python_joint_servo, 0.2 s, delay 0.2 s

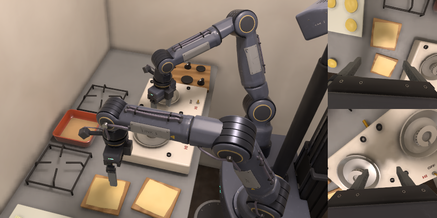R joints -5 21 17 96 -26 73 65, 441 -145 126, 0 0 -100, -55 -83 0, 73. L joints -17 29 -9 69 -16 86 10, 525 202 190, 0 0 -100, 0 -100 0, 110. Torso joints 452. Base. Camera 331 791 1008, 8 -72 -68, -99 -14 3
right.servo_j([-0.088, 0.375, 0.295, 1.675, -0.453, 1.269, 1.129])
right.gripper.move(0.073)
left.servo_j([-0.289, 0.506, -0.150, 1.200, -0.274, 1.500, 0.183])
left.gripper.move(0.110)
torso.move(0.452)
base.move(0.000, 0.000, 0.000)

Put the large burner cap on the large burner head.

right.servo_j([0.142, 0.189, 0.208, 1.772, -0.414, 1.237, 0.773])
left.servo_j([-0.289, 0.507, -0.150, 1.199, -0.274, 1.500, 0.183])
